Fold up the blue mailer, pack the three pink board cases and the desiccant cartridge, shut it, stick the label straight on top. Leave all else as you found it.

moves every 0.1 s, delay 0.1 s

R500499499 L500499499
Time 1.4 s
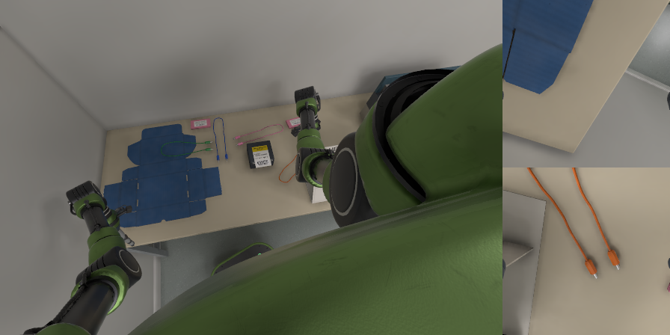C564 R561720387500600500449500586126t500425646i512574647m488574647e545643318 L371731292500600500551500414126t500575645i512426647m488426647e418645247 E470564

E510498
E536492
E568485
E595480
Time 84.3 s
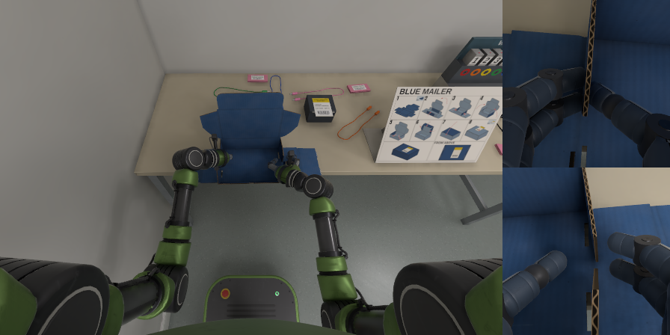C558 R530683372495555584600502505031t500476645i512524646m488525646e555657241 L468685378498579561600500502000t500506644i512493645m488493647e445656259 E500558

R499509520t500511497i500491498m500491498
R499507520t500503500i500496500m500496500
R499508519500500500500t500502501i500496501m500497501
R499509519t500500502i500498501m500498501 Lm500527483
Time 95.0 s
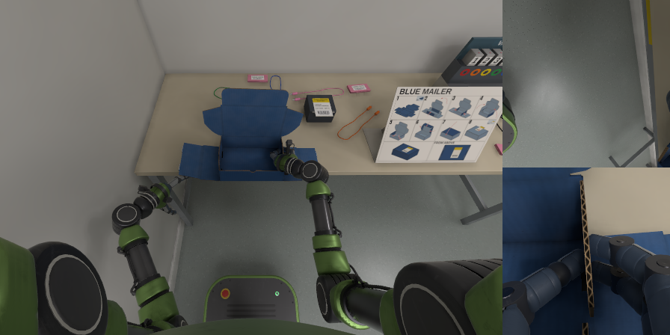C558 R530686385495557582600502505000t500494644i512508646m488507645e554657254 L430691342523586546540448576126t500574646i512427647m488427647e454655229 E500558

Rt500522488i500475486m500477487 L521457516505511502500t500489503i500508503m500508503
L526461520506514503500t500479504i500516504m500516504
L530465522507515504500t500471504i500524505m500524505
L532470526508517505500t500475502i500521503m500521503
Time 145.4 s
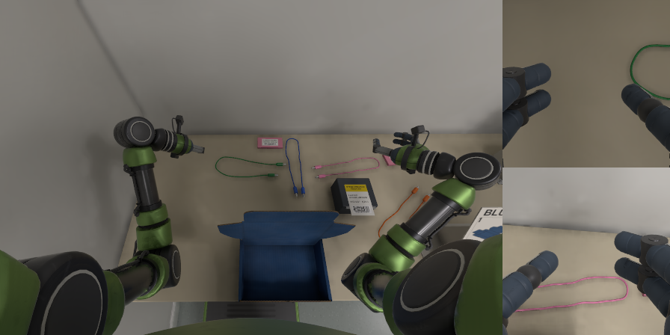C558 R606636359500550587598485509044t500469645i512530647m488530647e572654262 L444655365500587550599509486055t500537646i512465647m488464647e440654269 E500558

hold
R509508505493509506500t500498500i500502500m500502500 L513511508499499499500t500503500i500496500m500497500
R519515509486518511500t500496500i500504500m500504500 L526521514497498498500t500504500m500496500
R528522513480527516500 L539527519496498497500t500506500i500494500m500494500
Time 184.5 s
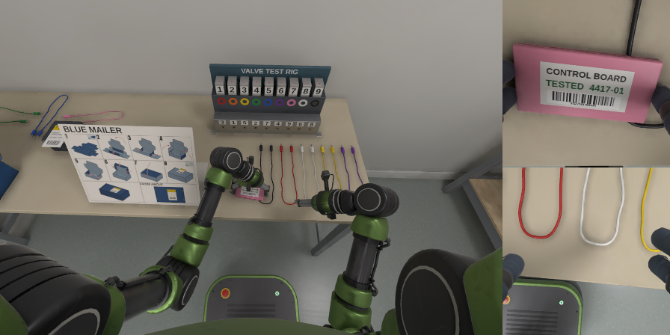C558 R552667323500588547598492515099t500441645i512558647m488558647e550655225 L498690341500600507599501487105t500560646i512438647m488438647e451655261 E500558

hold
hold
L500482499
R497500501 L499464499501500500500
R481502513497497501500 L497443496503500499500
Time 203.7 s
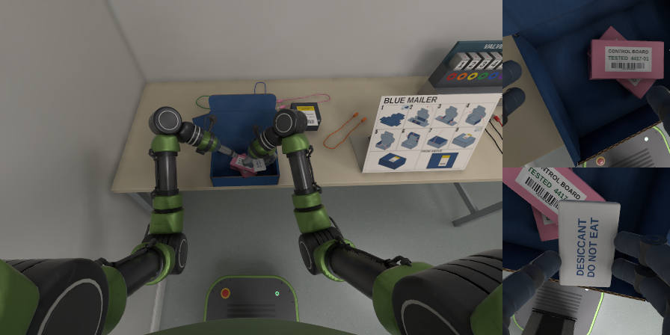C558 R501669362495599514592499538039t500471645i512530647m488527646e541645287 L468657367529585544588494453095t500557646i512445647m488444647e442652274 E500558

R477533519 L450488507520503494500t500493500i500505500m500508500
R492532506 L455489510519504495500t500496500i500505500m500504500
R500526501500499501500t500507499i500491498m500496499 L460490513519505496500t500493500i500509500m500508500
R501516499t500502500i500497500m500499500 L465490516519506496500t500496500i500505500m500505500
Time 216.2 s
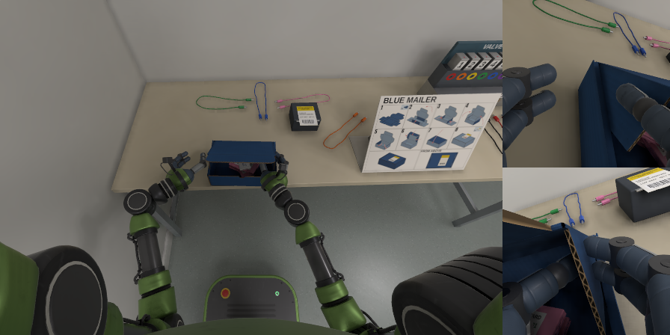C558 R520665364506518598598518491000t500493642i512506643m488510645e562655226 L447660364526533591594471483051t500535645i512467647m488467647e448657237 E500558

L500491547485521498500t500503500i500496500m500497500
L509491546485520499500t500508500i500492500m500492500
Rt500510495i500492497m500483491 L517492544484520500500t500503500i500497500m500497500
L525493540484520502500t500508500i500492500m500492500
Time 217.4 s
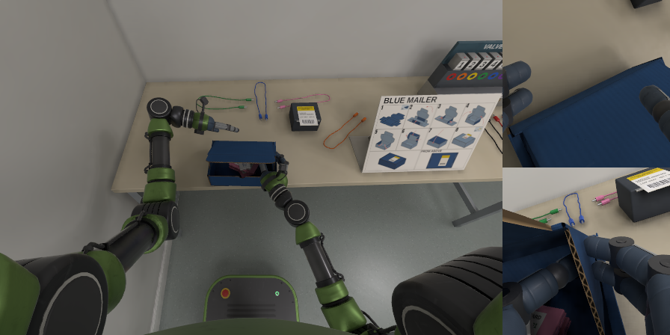C558 R520665363506518598598518491000t500493642i512506643m488510645e562655225 L480660393562572532575458450090t500554646i512447647m488447647e440639299 E500558

L575514498482516510500
L557511497486512508500
L535507497
L514502498
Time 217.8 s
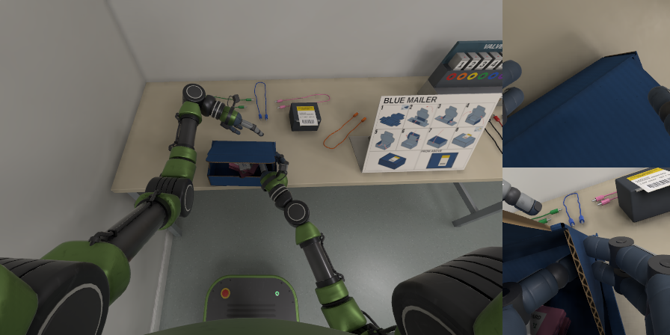C558 R519665363506518598598518491000t500493642i512506643m488510645e561655225 L499664392558581510572456446100t500559646i512442647m488442647e448630309 E500558

hold
hold
hold
hold
L500508492493502502500
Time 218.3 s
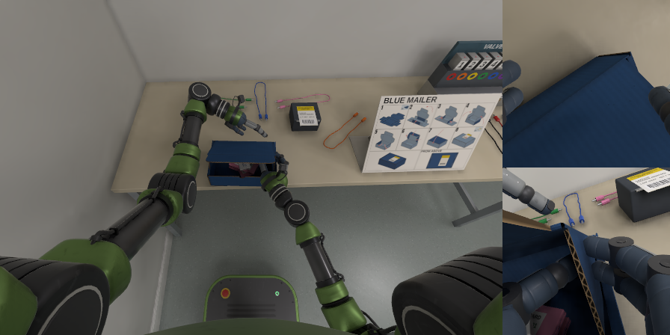C558 R520665363506518598598518491000t500493642i512506643m488510645e562655225 L500664392557581509571455446100t500559646i512442647m488442647e449630310 E500558

L500516485487503503500
L500521483487503503500
L500520485491502502500
R501502500 L500514490
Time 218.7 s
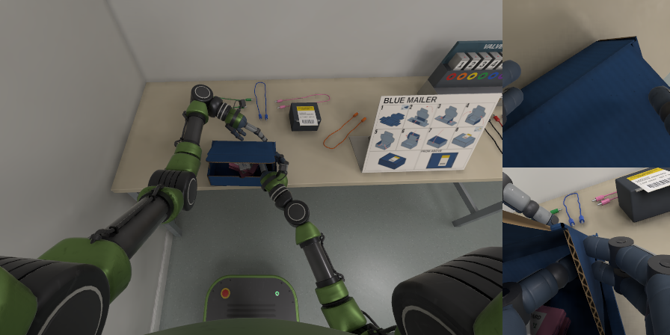C558 R520665363506518598598518491000t500493642i512506643m488510645e561655225 L500669388556583499571452449100t500559646i512442647m488442647e450628311 E500558

R502502500t500507497i500495498m500487493
Rt500502499i500498499m500495498
R503502500t500499500i500501500m500501500
R503502500t500498500i500502500m500502500
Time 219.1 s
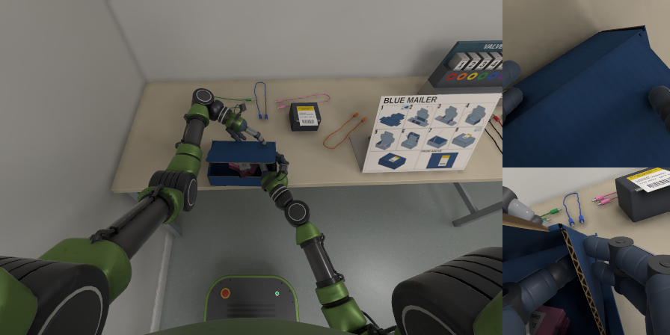C558 R520665363506518598598518491000t500491642i512506643m488511645e561655225 L500671386555583497571451450101t500560646i512442647m488441647e450629311 E500558

R503502500t500500499i500501500m500501500 L500500498
R503501500t500500499i500502500m500501500
R504500497t500497500i500504500m500504500
R506499484t500491502i500510502m500508501 Lm500500499
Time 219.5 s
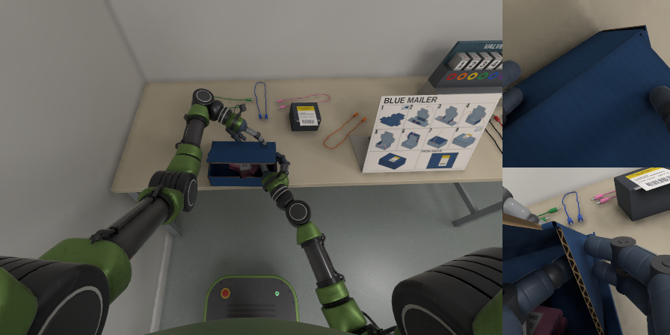C558 R521666363506518598598518491005t500488642i512508643m488512645e561655224 L500671386555583496571451450102t500560646i512442647m488441647e450629311 E500558

R508499469t500490502m500506501
R509499457t500487502i500511502m500508501
R509498452500500498500t500492502i500508502
R507491455500497491500t500496501i500506501m500505500 Lt500499500
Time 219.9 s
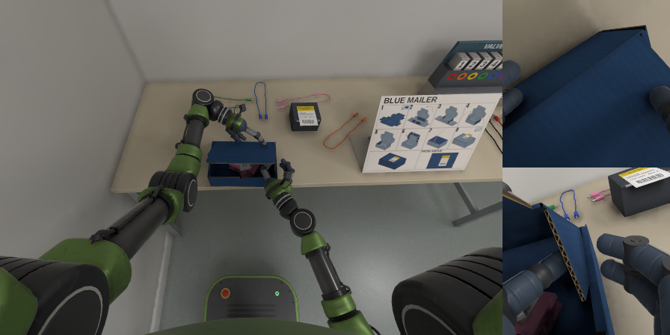C558 R523666353506519598598518491027t500475645i512519646m488521646e565652214 L500671386555583496571451450102t500560645i512442647m488441646e450629311 E500558

R504484461500494482500i500504501 Lm500500501
R500477466500491474500m500502500
R495473468499490468500 Lt500499500
R490470470499489464500i500501500
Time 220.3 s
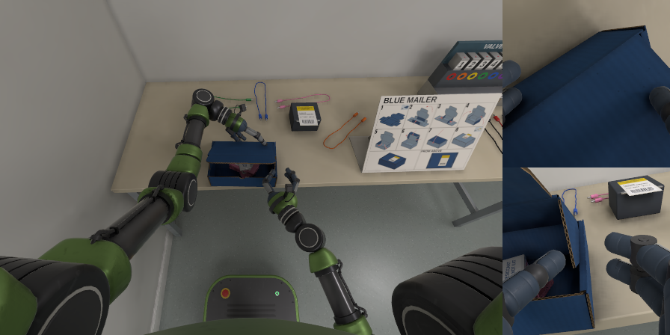C558 R523660341502518598600496499031t500475645i512523647m488523646e569647205 L500671386555583496571451450102t500560645i512442647m488441647e450629311 E500558

R484468472499488461500i500501500
R480467475499488460500i500501500m500501500
R476468479499488459500i500501500
R472469483500489459500t500499500i500501500
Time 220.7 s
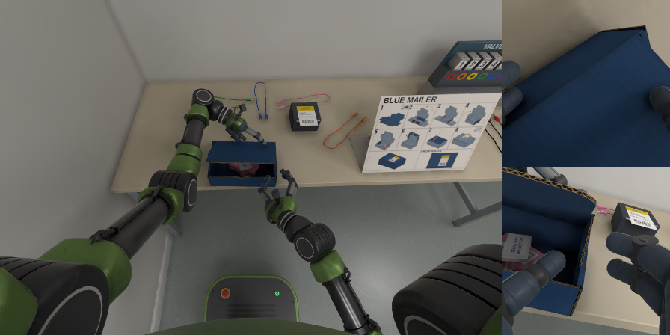C558 R517651333496519598589456513032t500475645i512524647m488524646e576646206 L500671386555583496571451450102t500560645i512442647m488441647e450629311 E500558

R468471488502492459500
R465473492503493459500i500501500m500501500
R462475496501492459500
R461478500497489459500i500501500
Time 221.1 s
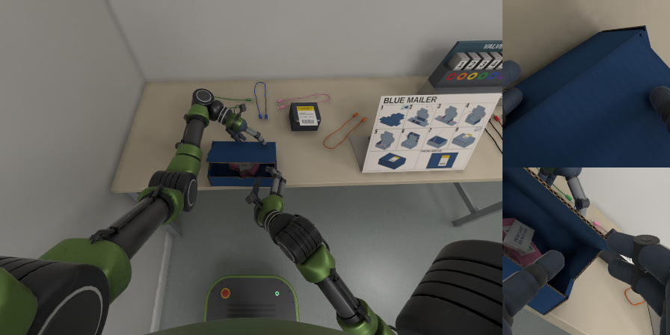C558 R507642330495519598560422518034t500474646i512525647m488525646e576652223 L500671386555583496571451450102t500560645i512442647m488441647e450629311 E500558

R461482503494487460500
R461488507494486460500t500499500i500501500m500501500 Lt500498501
R462493511495486461500
R467497513496488465500
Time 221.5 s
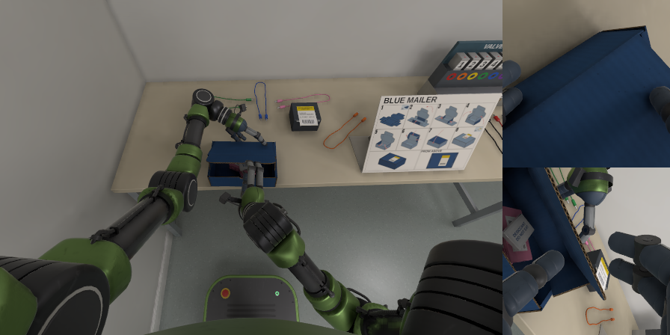C558 R495638332491527596519406528035t500473646i512526647m488526646e559657241 L500671386555583496571451450102t500560646i512442647m488441647e450629311 E500558

R478499509497492476500
Lt500498500
R496500501499498495500
hold
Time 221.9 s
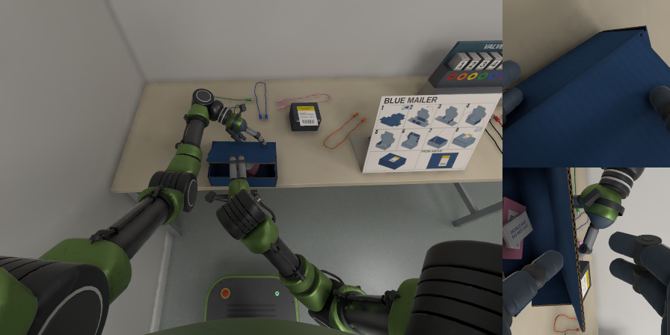C558 R489638335490531595497405531036t500473646i512526647m488526646e550657248 L500671386555583496571450450101t500560646i512442647m488441647e450629310 E500558

Lt500498500
hold
R500503503503500500500t500502500i500499500m500499500
R499512512508499501500t500507498i500495499m500496499
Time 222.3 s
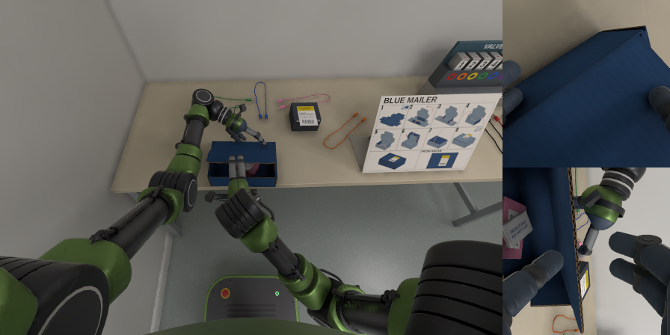C558 R489638335490531595497405531036t500473646i512526647m488526646e550657248 L500671386555583496571450450101t500560645i512442647m488441647e450629311 E500558

R500521521513499501500t500505500i500495500m500496500
R500524525517499502500t500504499i500497499m500497500
R500522523519499502500t500511497i500491498m500491498
R500515515519499502500t500503500i500496500m500496500
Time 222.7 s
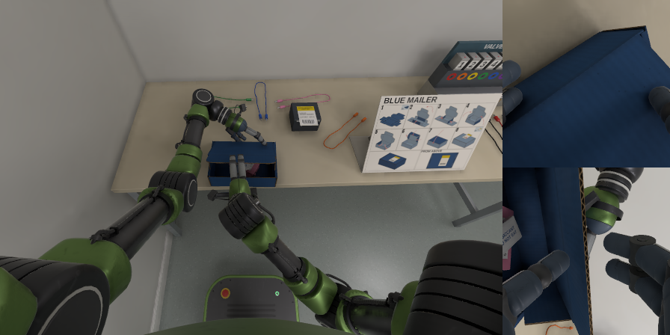C558 R489644342489516598498401516023t500480644i512520646m488521646e556657244 L500671386555583496571451450101t500560645i512442647m488441647e450629311 E500558

R500508507518500502500t500502501i500497501m500497501
R500504502518500502500t500500502i500498501m500498501
R500502500517500502500t500502502i500496501m500497501
R500501500517499502500t500504500i500495500m500495500
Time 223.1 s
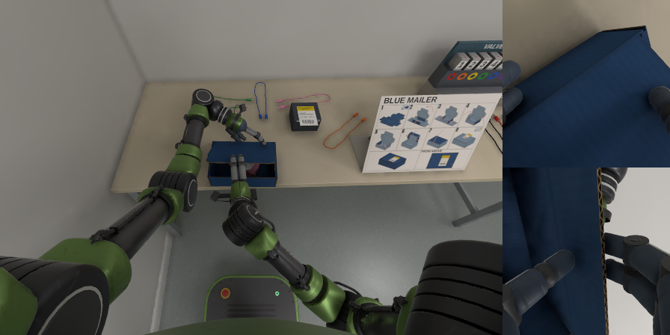C558 R489646345489497599500400497016t500483645i512516647m488517646e561657240 L500671386555583496571450450101t500560645i512442647m488441647e450629311 E500558

R500502500518499502500t500505500i500495500m500495500 L500500499500499500500t500499501
R500505498521500503500i500495500m500495500
R500508497524500503500t500505500i500495500m500495500 L500499498
R500511497526500503500t500499500i500499500m500495500 L500499498
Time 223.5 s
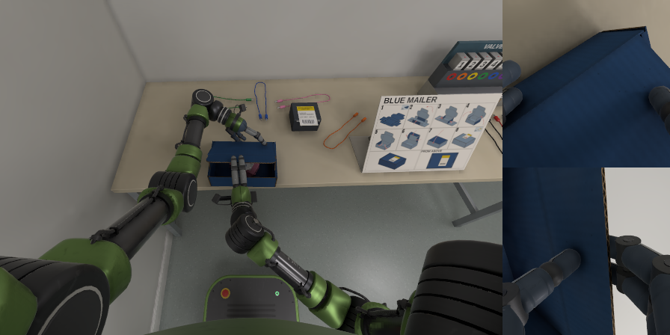C558 R489646345489476596503403476008t500487646i512513648m488512647e565656237 L500671386556583497571450451101t500560646i512442647m488441647e450629310 E500558

R500512497527499503500t500502500i500497499m500499500 L500499498500499500500
R500514498527499503500t500514494i500487494m500489495
R500515498527499503500t500525487i500477489m500480490 L500500498500499500500t500499500
R499515500527499503500t500531480i500471484m500473485 Li500501500m500501500
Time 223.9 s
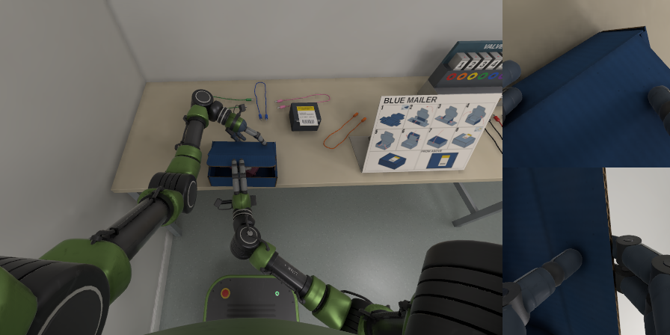C558 R489650344490450586506414450005t500489645i512512647m488511647e565656237 L500671386556583497572450452101t500559646i512442647m488441647e450630310 E500558

R499515500524499503500i500473486m500475486 L500500498500499500500t500494501i500505501m500505501
R498515500t500527483 L500500498501498500500t500489501i500508501m500508501
R499514501506499500500t500524486m500475487 L501500497501496500500
R500513502497500499500m500474486 L501500496501495500500t500494500i500503500m500506500
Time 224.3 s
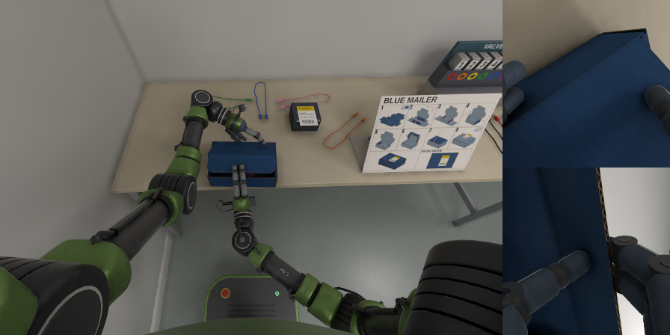C558 R488655344491434575508425434000t500495641i512510646m488510646e561657239 L500671386556583498572450453091t500553647i512448648m488442647e449631309 E500558

R501512503490500499500t500520488i500475486 Lt500499500i500498500m500504500
R501511505484501498500 L501500496500497500500t500503499i500496499m500503500
R501510506480501498500t500518490i500474486m500473485 Lt500505499i500496499m500503500
R501508506478500498500 Li500496499m500503500
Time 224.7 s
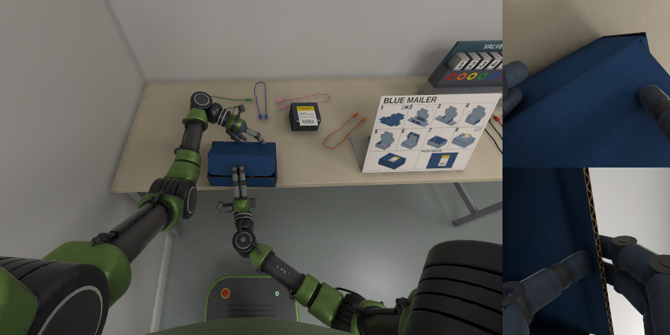C558 R488658345490444582506417444000t500496641i512509646m488510646e562657239 L500671386557582501574450454094t500554646i512446647m488440646e449633307 E500558

R501506506477500498500 L500500497t500506499i500495499m500501500
R501505506476500498500i500477487m500474485 Lt500505500i500496500
R500505505475501497500t500513492i500486493m500484492
R499507504473503497500t500503498i500498499m500497499 L499500498499501500500m500503501
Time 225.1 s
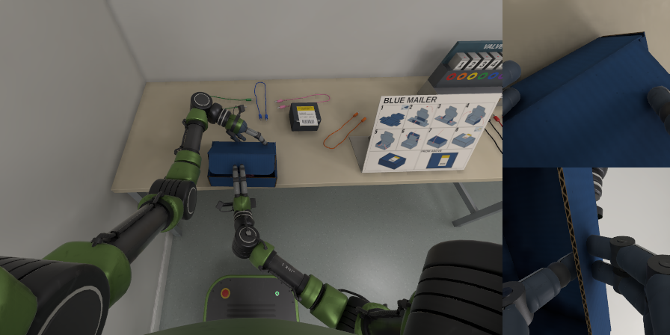C558 R489660347490464593504407465000t500493643i512508645m488510645e564656238 L500671386557582501574450454102t500560645i512441647m488439646e449633307 E500558

R498508503473504498500t500501499i500501501m500501501
R498509503475504498500t500501499i500502501m500502501 L499501499498501501500m500504501
R499508503478502499500m500499500 Lm500504501
R500507504480501499500t500502498i500499499m500498499 L500501498499500501500m500505501
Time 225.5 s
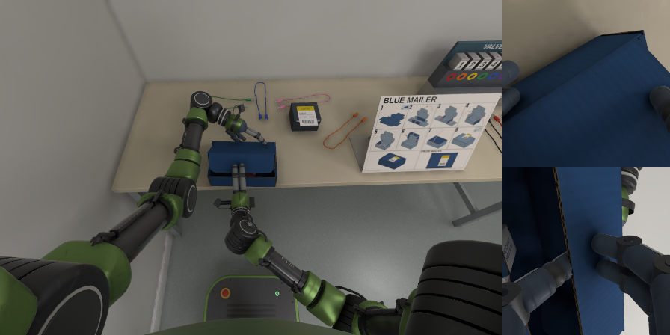C558 R489662348494488599501401488011t500488645i512515647m488518647e562657240 L500671386557582500573450453103t500561646i512441647m488439646e449632309 E500558

R500507503479500499500t500496498i500502498m500501498 L500501497500501501500
R500508503477500499500t500491499i500505498m500503498 L500501497500501502500t500499500
R500508502475499499500t500492499m500500498 L500501497
R500507500474499499500t500489500i500506499m500502499 L500501497500501502500m500505500
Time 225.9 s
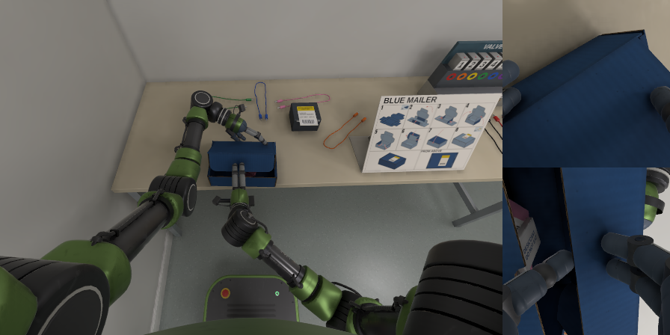C558 R489665348494509599499400509026t500480644i512521646m488524646e559657242 L500671386556583499573451452103t500561645i512441647m488440647e450631309 E500558

R500506498474499499500t500492501i500506501m500503500 L500501496500501502500t500498500m500505500
R500505497474499499500t500495501 L501501496500501503500t500498500m500505500
R500506496474499498500t500497501i500504501m500502501 L501501496500502503500
R500505496474499499500 L501501497500502503500t500498501
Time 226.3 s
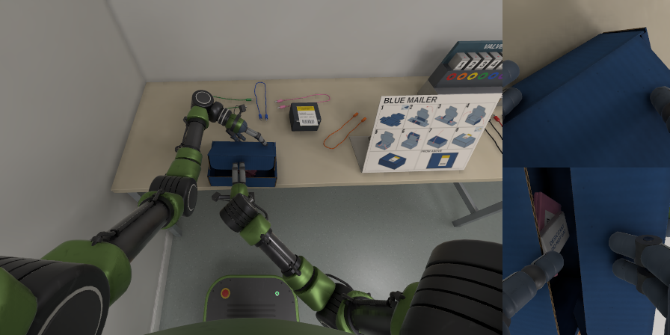C558 R489667348495534594498406534036t500474645i512527646m488528645e553657246 L500671386554584499573452451103t500561645i512441647m488441646e450631309 E500558

R499505496477499499500t500496501m500501501 L500501497500502503500t500498501
R499504497483499499500
Rt500495501 Lt500497500m500505501
Rt500499500m500503502
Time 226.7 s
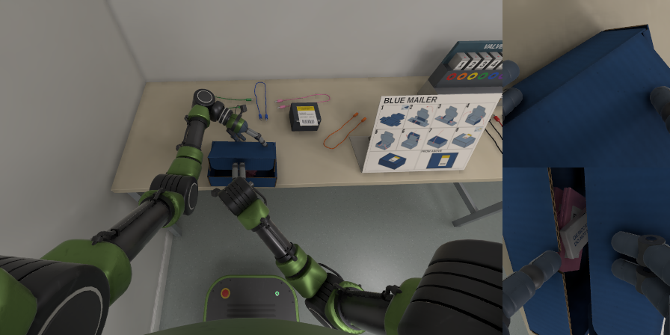C558 R489669346495551586497414551040t500470645i512528646m488527645e548656251 L500671385553585498573453450102t500561645i512441647m488441646e450631309 E500558

hold
Rt500501500
R499500500
L500501497500500501500
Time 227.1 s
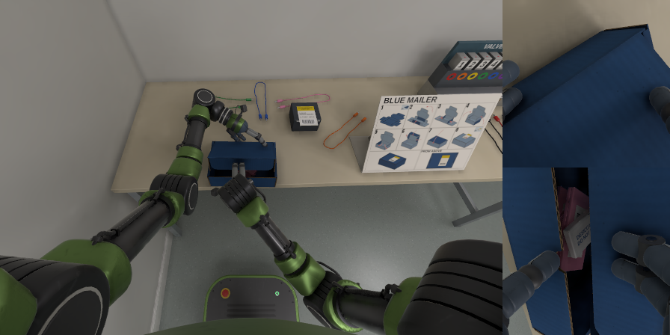C558 R489669346496552585496415552040t500471645i512528647m488527646e548656251 L500671385553585498573454450102t500560645i512441647m488441647e450631309 E500558

R498500502 L501501498500501502500
R498501502499500501500m500504502 L501501498501502503500t500497501
R498504501497500501500 L501502497501503504500
R498506499495500501500 L501503497502504505500m500505501
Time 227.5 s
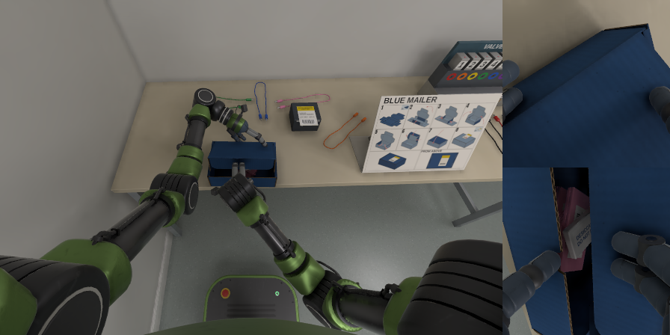C558 R489669347496553585497415553039t500471645i512528647m488527647e547656252 L500671386551586498573455448101t500560645i512441647m488442647e451630310 E500558

R499509497494499500500 L502503496502504506500
R499510495493499500500m500506501 L502504496503504506500
R499510494493499500500 L502504496503503507500
R499511493494499500500m500507501 L501504496503503506500
